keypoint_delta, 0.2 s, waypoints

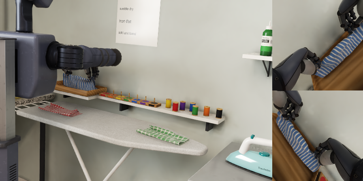R -271 340 2052, 14 96 22, 20 -25 95, 0, tips 17 48 121, 23 58 125, 3 52 123, -13 50 122, -28 53 110. L -436 339 2157, 14 96 22, -71 26 -65, 0, tips 17 -46 122, 22 -58 126, 4 -54 124, -13 -49 122, -28 -51 109. Base. Camera 1403, 1 19 98, 100 -7 0

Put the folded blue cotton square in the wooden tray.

R496511494494502491494504491t504529481i496477489m501493497r500500500l500500500 L497511494495502490495504490t505469481i497527487m501510495r500500500l500500500 B500500500
